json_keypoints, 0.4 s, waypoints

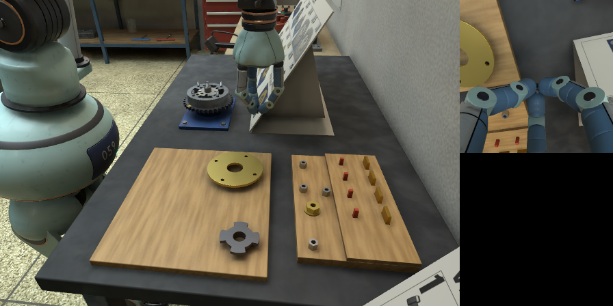R 424 -28 961, -1 -1 -100, 67 74 -1, 5, tips 0 -9 147, 9 6 147, -9 6 147. Base. Camera 443 -610 1246, -11 82 -57, 99 11 -3
{"arm": {"points": [424.6, -26.9, 1081.4, 415.7, -37.0, 961.5, 432.3, -18.8, 961.3], "thumb": [0.0, -9.1, 146.7], "index": [9.4, 5.7, 147.2], "middle": [-9.3, 5.7, 147.1]}, "base": [0.0, 0.0, 0.000]}

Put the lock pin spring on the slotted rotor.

{"arm": {"points": [326.9, 70.3, 1093.5, 319.1, 63.2, 973.5, 333.1, 77.4, 973.4], "thumb": [0.0, -7.6, 146.2], "index": [6.9, 4.6, 146.0], "middle": [-6.8, 4.2, 146.6]}, "base": [0.1, 0.0, 0.000]}
